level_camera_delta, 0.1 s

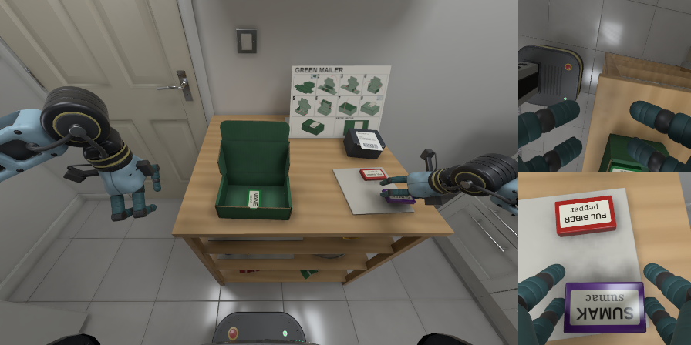R 443 444 338, 3 87 50, 100 0 -7, 72, tips 19 -44 131, 19 44 131, -19 46 131, -19 -46 131. L -259 350 230, -1 100 0, -18 0 98, 38, tips 19 27 111, 19 -27 112, -19 -27 111, -19 27 112. Base. Head 0 47. Camera 501, 0 73 68, 100 0 0

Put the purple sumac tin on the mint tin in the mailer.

R499481500500500500501t500500500i500500501m500492500r500508500 L500500500500500500499t500501500i500500500m500499500r500500500 E501500
